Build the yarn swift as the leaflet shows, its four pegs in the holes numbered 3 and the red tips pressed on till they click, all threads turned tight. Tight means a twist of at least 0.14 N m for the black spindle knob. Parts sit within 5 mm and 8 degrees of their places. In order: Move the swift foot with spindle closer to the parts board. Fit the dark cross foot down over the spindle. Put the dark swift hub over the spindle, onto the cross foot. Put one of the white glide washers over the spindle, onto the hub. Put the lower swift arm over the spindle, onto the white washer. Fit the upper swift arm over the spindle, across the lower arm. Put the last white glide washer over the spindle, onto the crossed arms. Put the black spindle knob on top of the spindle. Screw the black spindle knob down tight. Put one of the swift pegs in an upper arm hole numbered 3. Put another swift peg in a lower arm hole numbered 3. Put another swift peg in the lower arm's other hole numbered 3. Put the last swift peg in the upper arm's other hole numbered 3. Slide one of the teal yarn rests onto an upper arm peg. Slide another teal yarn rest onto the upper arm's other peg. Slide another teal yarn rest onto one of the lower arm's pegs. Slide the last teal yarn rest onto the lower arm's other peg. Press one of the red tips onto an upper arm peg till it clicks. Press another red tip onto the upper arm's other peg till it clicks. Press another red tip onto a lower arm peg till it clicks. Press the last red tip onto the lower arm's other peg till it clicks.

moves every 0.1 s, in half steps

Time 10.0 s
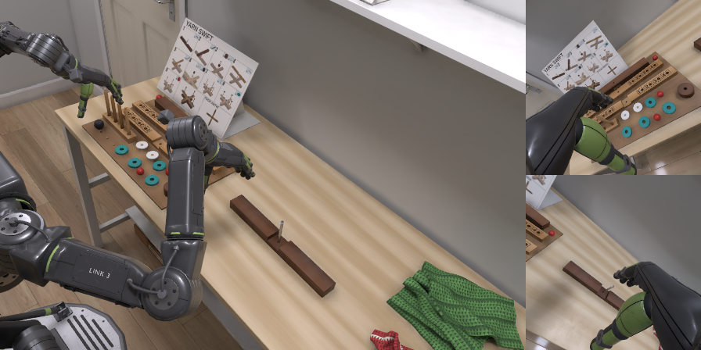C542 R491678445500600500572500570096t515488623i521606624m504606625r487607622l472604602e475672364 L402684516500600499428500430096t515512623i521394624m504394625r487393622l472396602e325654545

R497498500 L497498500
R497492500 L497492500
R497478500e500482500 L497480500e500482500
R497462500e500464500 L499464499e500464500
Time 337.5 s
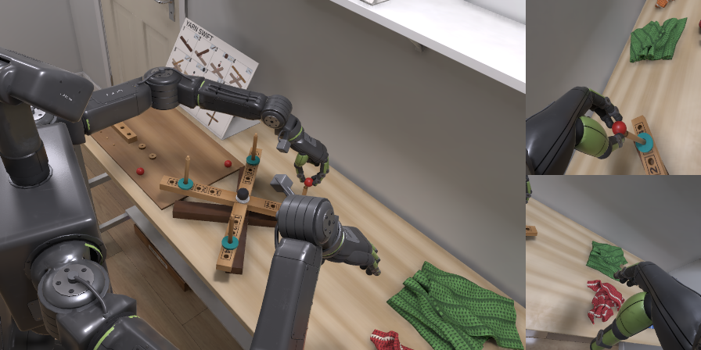C542 R546659373500600500589500546096t515488623i521606624m504606625r487607622l472604602e506652299 L549698474503600497400503502015t515469624i525438626m506440625r489457556l478458551e450653499

L496480502500500500500
L498482501t503489497m501503500
L499484498
hold
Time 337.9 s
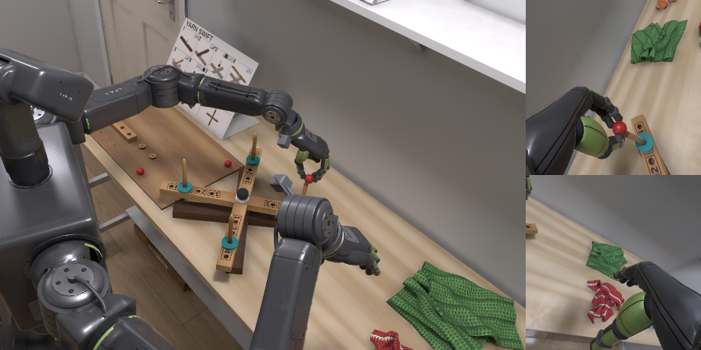C542 R546659372500600500589500546096t515488623i521606624m504606625r487607622l472604602e506652299 L549695474503600497400503502015t515469624i525438626m506440625r489457556l478458551e450651498

hold
L496498502
hold
L496498502
L497504503
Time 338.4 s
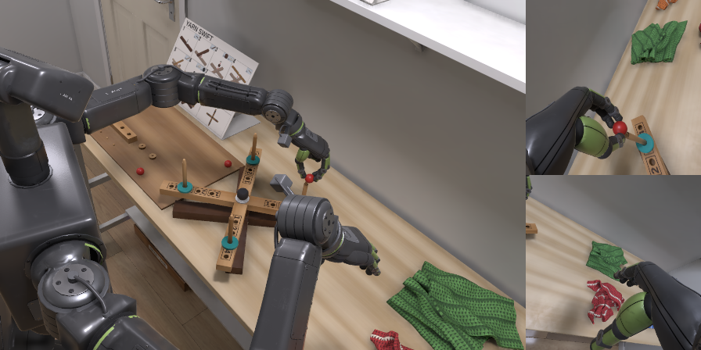C542 R546659372500600500589500546096t515488623i521606624m504606625r487607622l472604602e506652299 L549695474503600497400503502015t516469624i525438626m507440625r489457556l478458551e450651498

L496508506
L496512506
L497512503
L498512501
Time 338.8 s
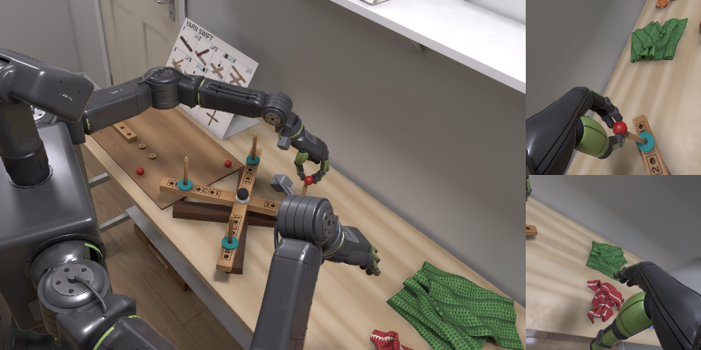C542 R546659372500600500589500546096t515488623i521606624m504606625r487607622l472604602e506652299 L549698475503600497400503502015t516469624i525438626m507440625r489457556l478458551e450653498

L500510500
L500510500
L498510501
L494508501
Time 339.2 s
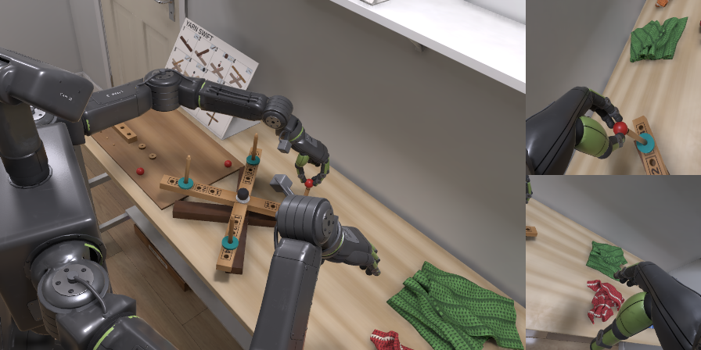C542 R546659372500600500589500546096t515488623i521606624m504606625r487607622l472604602e506652299 L550699475504600497400504502014t516469624i525439625m507440626r489457556l478458551e450654498

L490506502
L491504504
L491504504
L490504502
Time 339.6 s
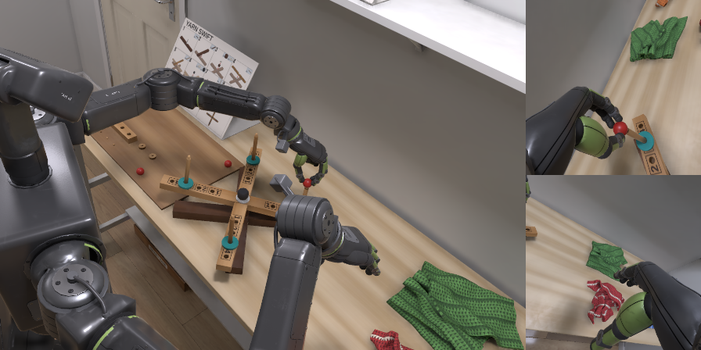C542 R546659372500600500589500546096t515488623i521606624m504606625r487607622l472604602e506652299 L548700475504600497400504502014t516469624i525439625m507440626r489457556l478458551e450654499

hold
L496506502
L500506500
L500508500m499503498
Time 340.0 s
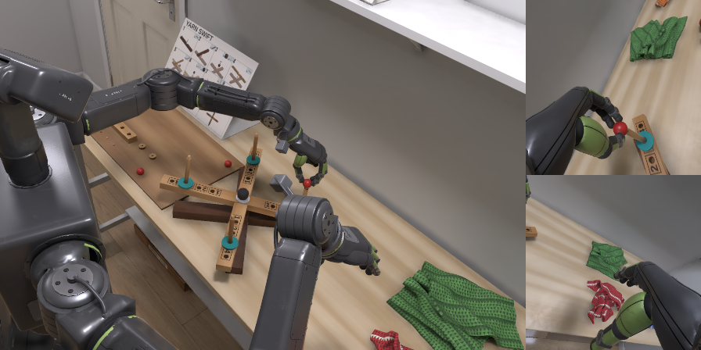C542 R546659372500600500589500546096t515488623i521606624m504606625r487607622l472604602e506652299 L549700475504600497400504502014t516469624i525439625m507441625r489457556l478458551e450654499

L500510500
L498510501
hold
hold
L496500500
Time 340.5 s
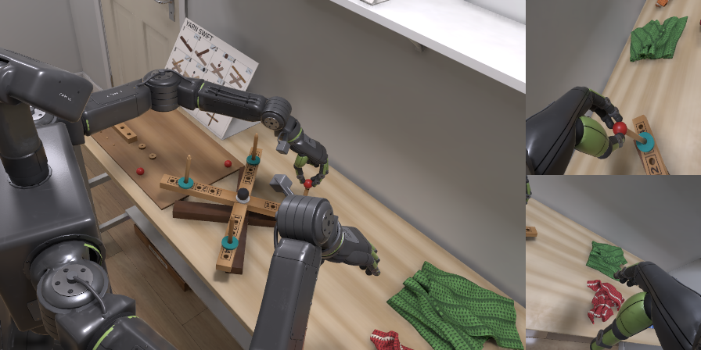C542 R546659372500600500589500546096t515488623i521606624m504606625r487607622l472604602e506652299 L549700475504600496400504502014t515469624i524439625m506441625r489457556l478458551e450654499

L496492500
L495486498
L495482498
L496480500
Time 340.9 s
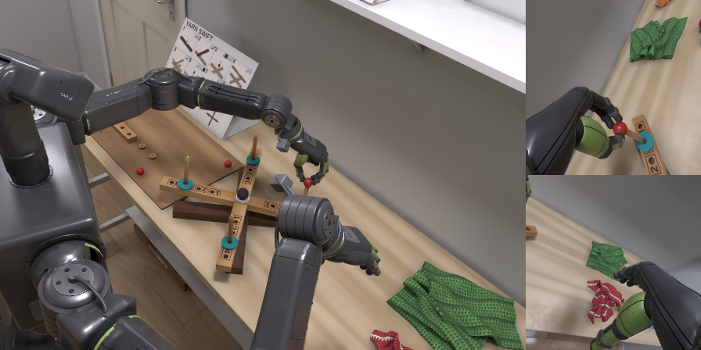C542 R546659373500600500589500546096t515488623i521606624m504606625r487607622l472604602e506652299 L549698475503600497400503502014t515469624i524439625m506441625r489457556l478458551e450653499

L496482502
L498482501
L500484500
hold
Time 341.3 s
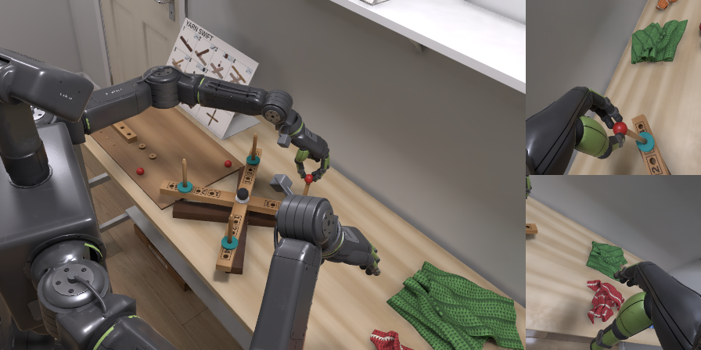C542 R546659372500600500589500546096t515488623i521606624m504606625r487607622l472604602e506652299 L549695475503600497400503502014t515469624i524439625m506441625r489457556l478458551e450652498

hold
L496496502
hold
hold
hold
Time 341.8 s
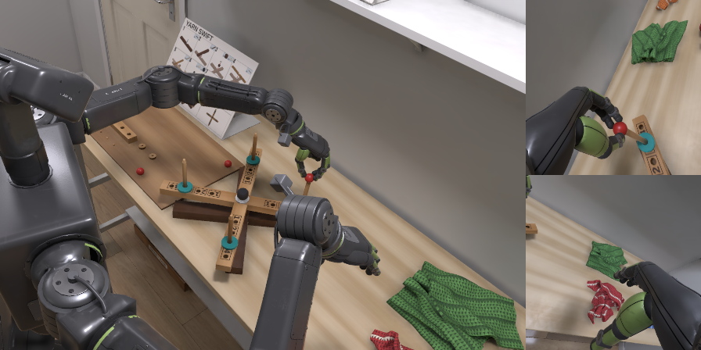C542 R546659372500600500589500546096t515488623i521606624m504606625r487607622l472604602e506652299 L549694475503600497400503502014t515469624i524439625m506441625r489457556l478458551e450652498

L497504497
L497510497
L497514497
L497512499500500500500
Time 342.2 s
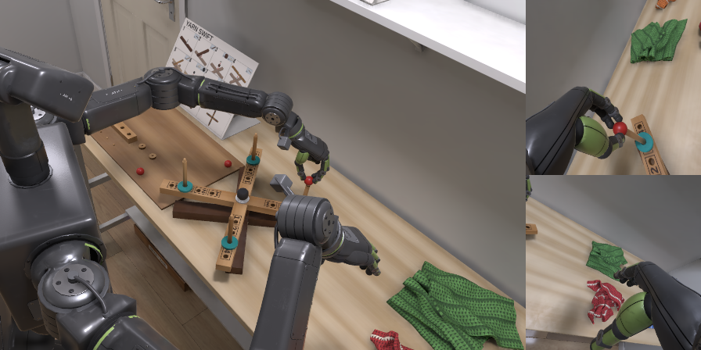C542 R546659372500600500589500546096t515488623i521606624m504606625r487607622l472604602e506652299 L549697474503600497400503502014t515469624i524439625m506441625r489457556l478458551e450653498

L498512501
L498512501i497510497
L498510501
L498508501
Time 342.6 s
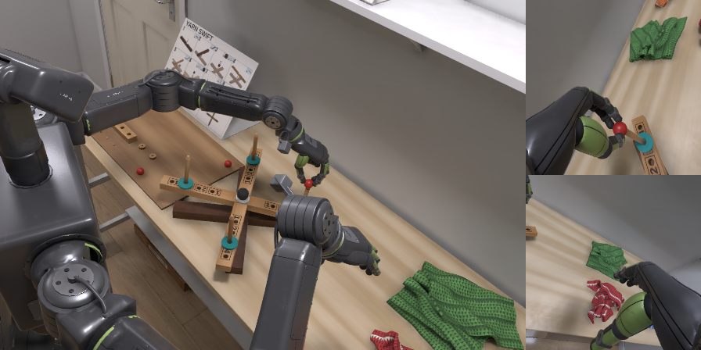C542 R546659372500600500589500546096t515488623i521606624m504606625r487607622l472604602e506652299 L549699474503600497400503502014t515469624i523439626m506441625r489457556l478458551e451654498

L496504502
L492504502
L490502502
L490502502
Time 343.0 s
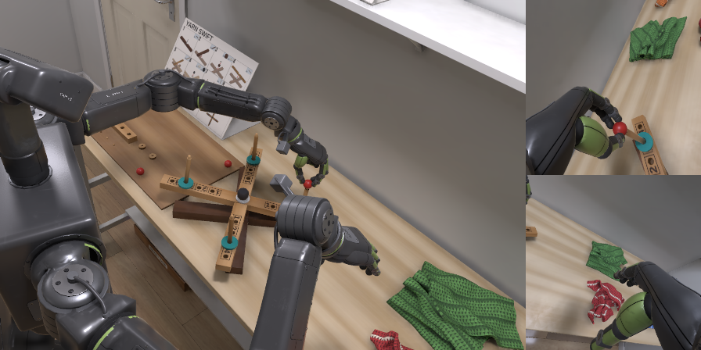C542 R546659372500600500589500546096t515488623i521606624m504606625r487607622l472604602e506652299 L549700474503600497400503502014t515469624i523439626m506441625r489457556l478458551e450655498

L490502502
hold
L496504502t501489497m501502499
L500506500
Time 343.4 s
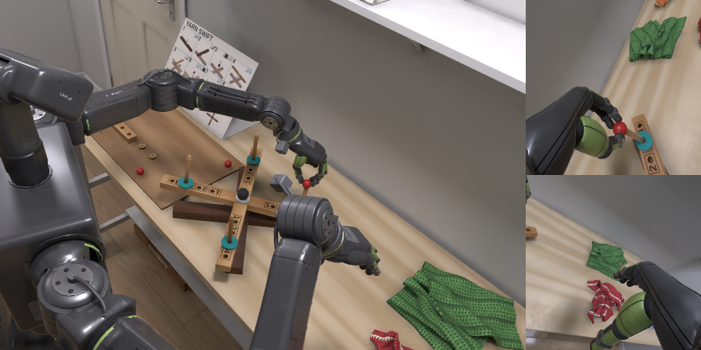C542 R546659372500600500589500546096t515488623i521606624m504606625r487607622l472604602e506652299 L548700474503600497400503502014t515469624i523439626m506440625r489457556l478458551e450655499

L500508500
L501510502
hold
hold
hold
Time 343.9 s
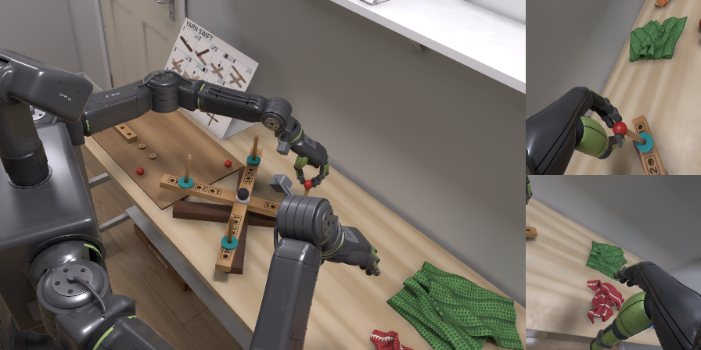C542 R546659372500600500589500546096t515488623i521606624m504606625r487607622l472604602e506652299 L549700474504600497400504502014t515469624i523439626m506440625r489457556l478458551e450655498

L496500502e501496497
Re501500502 L495494503e503490497
L495488503e502490499
L495484503
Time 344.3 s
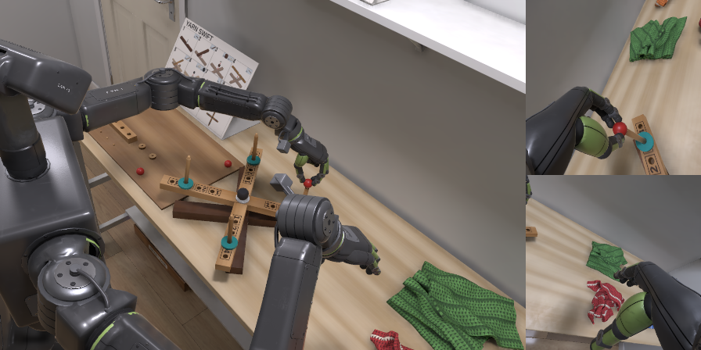C542 R546659373500600501589500546096t515488623i521606624m504606625r487607622l472604602e506653300 L549699475503600497400503502014t515469624i523439626m506440625r489457556l478458551e450653498

L494480501
L496476500
L498482501
L501484502
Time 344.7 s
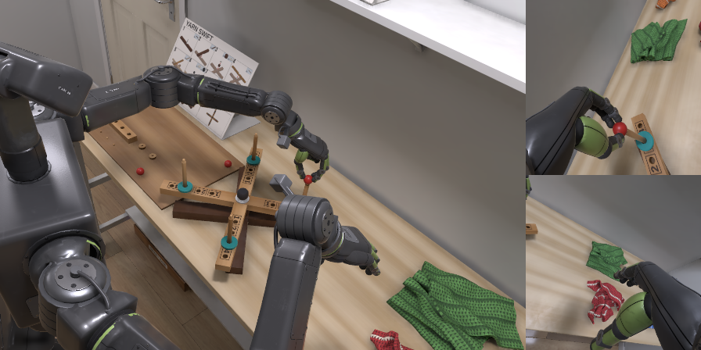C542 R546659372500600500589500546096t515488623i521606624m504606625r487607622l472604602e506653300 L549696475503600497400503502014t514469624i523439626m506440625r489457556l478458551e450652498

hold
L497494499
hold
hold
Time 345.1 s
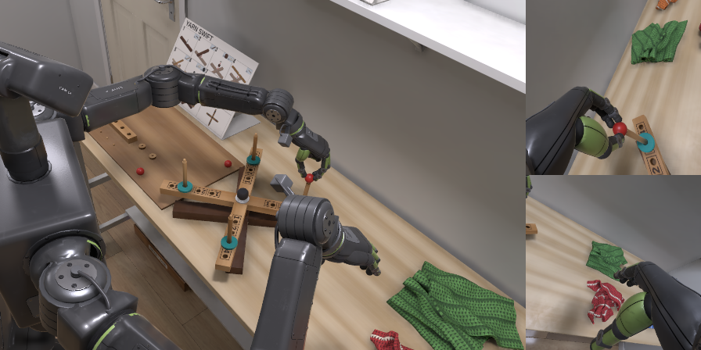C542 R546659372500600500589500546096t515488623i521606624m504606625r487607622l472604602e506653300 L549694475503600497400503502014t514469624i523439626m506440625r489457556l478458551e450651498

L496498502
hold
hold
hold
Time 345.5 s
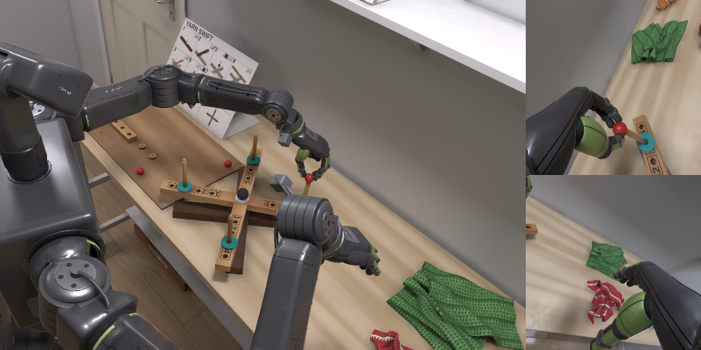C542 R546659372500600500589500546096t515488623i521606624m504606625r487607622l472604602e506653300 L549694475503600497400503502014t514469624i523439626m506440625r489457556l478458551e450651498

hold
L497504499
L499510498
L499514498
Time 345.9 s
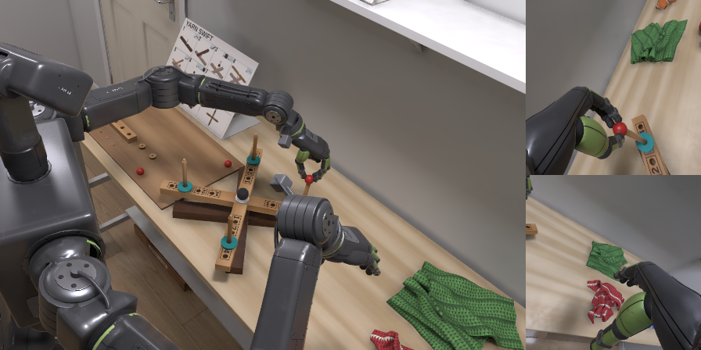C542 R546659372500600500589500546096t515488623i521606624m504606625r487607622l472604602e506653300 L549695475503600497400503502014t514469624i523439626m506440625r489457556l478458551e451652498

L498512501
L498510501
L498510501
L498510501
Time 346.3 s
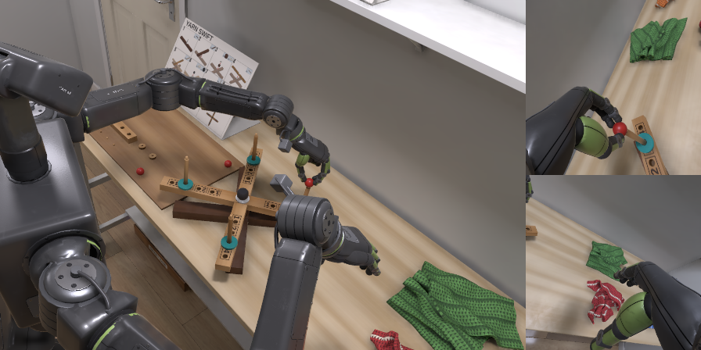C542 R546659372500600500589500546096t515488623i521606624m504606625r487607622l472604602e506653300 L550699474503600497400503502014t514469624i523439626m506440625r489457556l478458551e451653498

L496510502
L494506501t503490498i499509497m499504499
L492504502
L490502502
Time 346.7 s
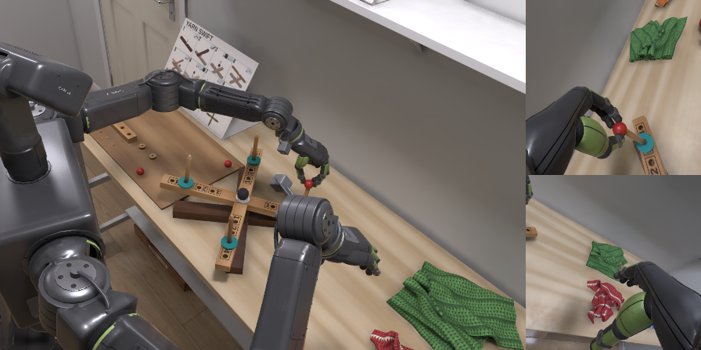C542 R546659372500600500589500546096t515488623i521606624m504606625r487607622l472604602e506653300 L549700474503600497400503502014t514469624i524439626m506440625r489457556l478458551e450654498

L490502502
L490504502
hold
L496504502
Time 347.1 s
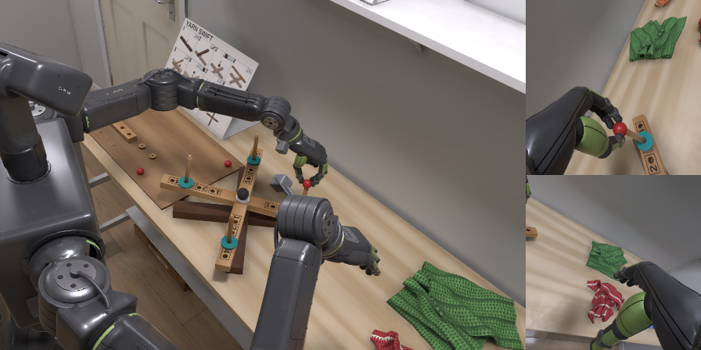C542 R546659372500600500589500546096t515488623i521606624m504606625r487607622l472604602e506653300 L548700475503600497400504502014t515469624i524439625m506441625r489457556l478458551e450654499

L500506500
L502508499t503489497m500502499
L502510499
hold
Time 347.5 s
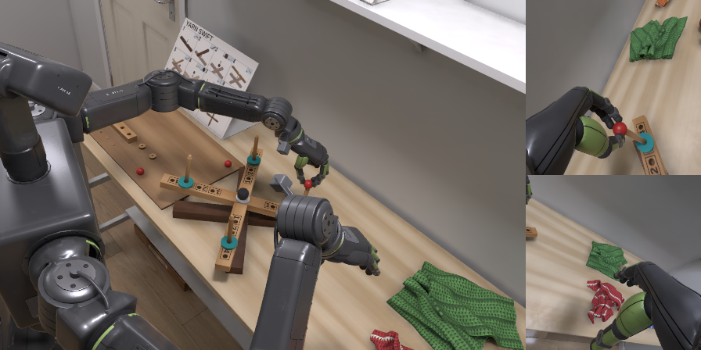C542 R546659372500600500589500546096t515488623i521606624m504606625r487607622l472604602e506653300 L549700474504600497400504502014t515469624i524439625m506441625r489457556l478458551e450655498

hold
hold
L495512503t503483494i498512495m500505498
L496516502t503481494i498513495
L496520500m500506497
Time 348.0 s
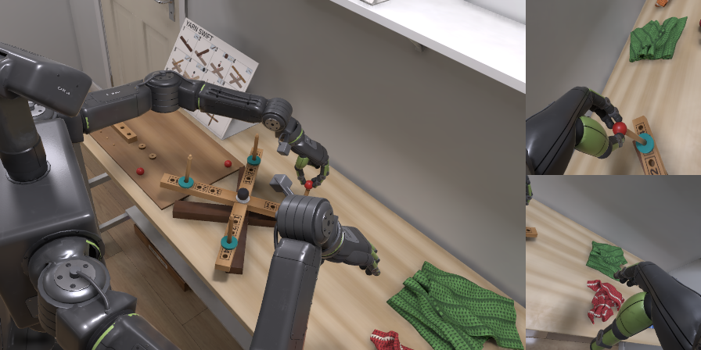C542 R546659372500600500589500546096t515488623i521606624m504606625r487607622l472604602e506653300 L550701474504600496400504502013t515468624i524439625m506441625r489457556l478458551e451655498

L494522501
hold
Lm500506498
L493516503
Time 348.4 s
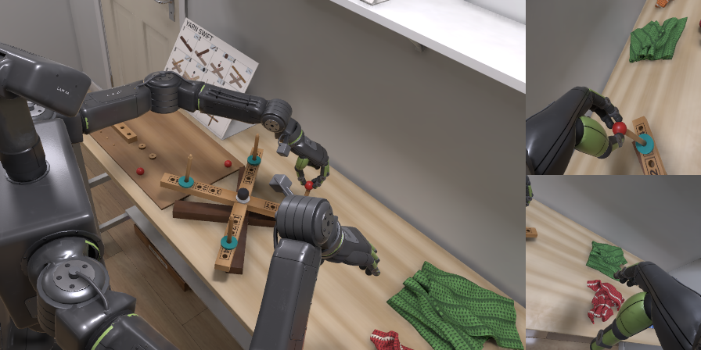C542 R546659372500600500589500546096t515488623i521606624m504606625r487607622l472604602e506653300 L550701474504600496400505502013t514468624i524439625m506441625r489457556l478458551e451655498

L491510504
L491500504
L490492502
L490488502
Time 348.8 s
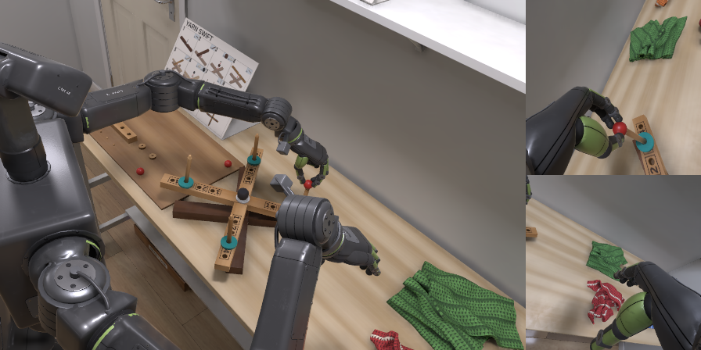C542 R546659373500600500589500546096t515488623i521606624m504606625r487607622l472604602e506653300 L549700474503600497400503502013t514468624i524439625m506441625r489457556l478458551e450655498

L490486502
L494488501
L496492500
Lt504481494i497513495m500509496
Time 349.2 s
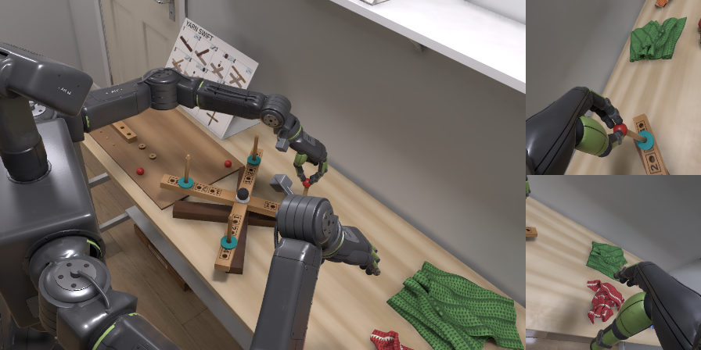C542 R546659372500600500589500546096t515488623i521606624m504606625r487607622l472604602e506653300 L548698475503600497400503502006t516463623i524444624m506440626r489457556l478458551e449654499

Lt502492498i498508497r500500501
Lt501498500i499504499m500506498r500501502l501501501
Lt499498499i500501500m501504498r500501503l501501503
Lt499497499r500501503l501501503
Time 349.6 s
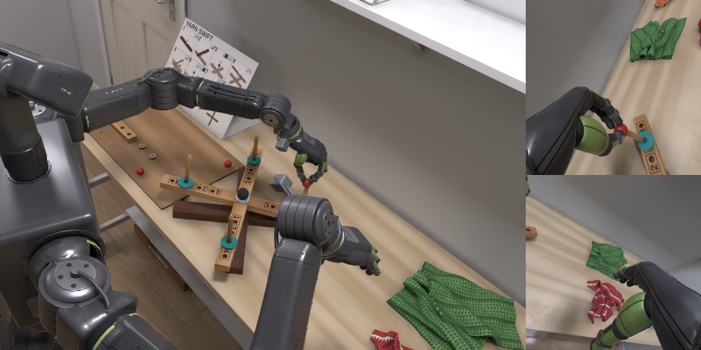C542 R546659372500600500589500546096t515488623i521606624m504606625r487607622l472604602e506653300 L548698475503600497400503502007t517465624i523444624m506441626r490458557l478459552e449654499

L496502502r500501503l501501503
hold
Lr500501502
hold
hold
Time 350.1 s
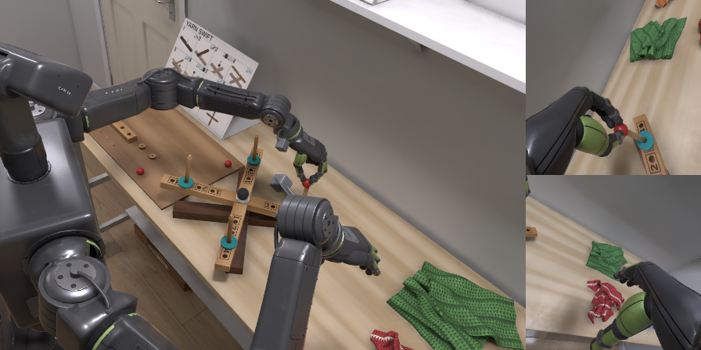C542 R546659372500600500589500546096t515488623i521606624m504606625r487607622l472604602e506653300 L548698475503600497400503502008t516465623i524444624m507440626r490459561l479460555e449654499

L498492501l500500501
L500486500
L504482498
L504482498
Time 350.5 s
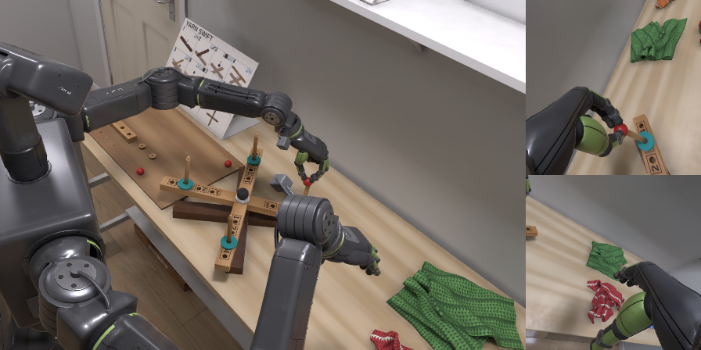C542 R546659373500600500589500546096t515488623i521606624m504606625r487607622l472604602e506653300 L549696475503600497400503502008t516465623i524444624m507440626r490459561l478460556e450653498

L500486500t500496499i499501500r500500499l500500499
hold
Lm499504498
Li500502500
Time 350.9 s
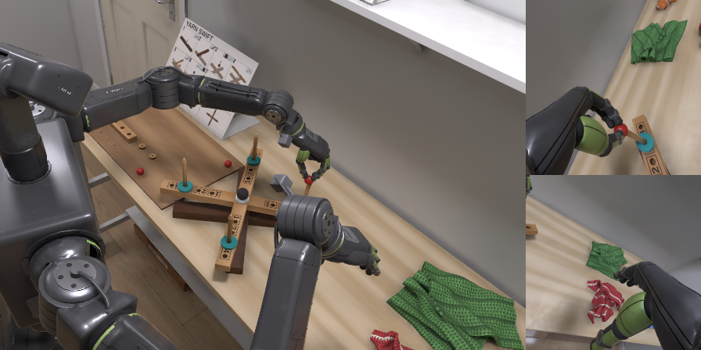C542 R546659372500600500589500546096t515488623i521606624m504606625r487607622l472604602e506653300 L549695475503600497400503502008t516465623i523444624m507440626r490459561l478460555e450652498

hold
hold
L497496499t500497499m500503499
Lt500497500i500501500r500499499l501499499
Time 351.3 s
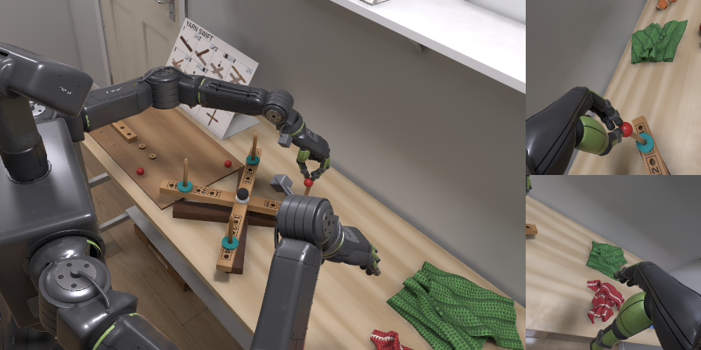C542 R546659372500600500589500546096t515488623i521606624m504606625r487607622l472604602e506653300 L549695475503600497400503502001t516461623i523446624m506444624r490459561l478460555e450652498

hold
Lt500497500i500502500m500501500r500499499
Lt499501502i501502501m500502502r500501506l500502506
Lt499501502i500503501l500502506
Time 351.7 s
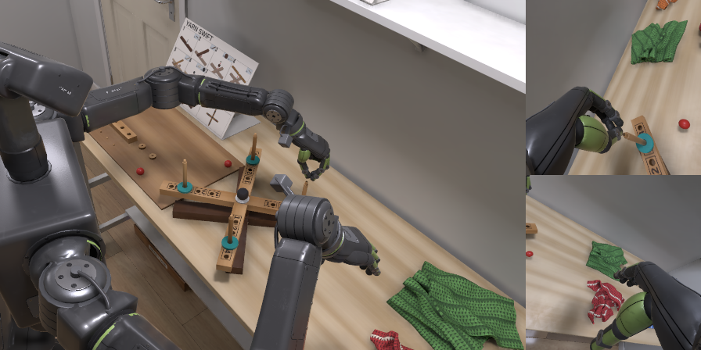C542 R546659372500600500589500546096t515488623i521606624m504606625r487607622l472604602e506653300 L549695474503600497400503502000t516459623i524447625m506446624r490458561l479460555e451652498

Lt499500501m500503501
Lm500501500
Lt500493498i499504499m500503499r500500499l501499499
Lt501489496i499506497m500505497r500500497l501500497
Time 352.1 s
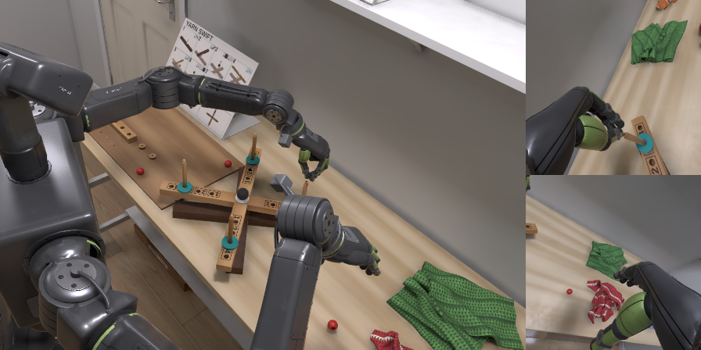C542 R546659372500600500589500546096t515488623i521606624m504606625r487607622l472604602e506653300 L549695474503600497400503502000t515459624i523449626m506448625r490459566l479461560e451652498

Lt501487495i499507497m500506497l501500497
L500500500t501496499i500503499m500502499r500500497l501500497
L507506497t500498500i499502500m500501500r500500497l501500497
Ll500499498
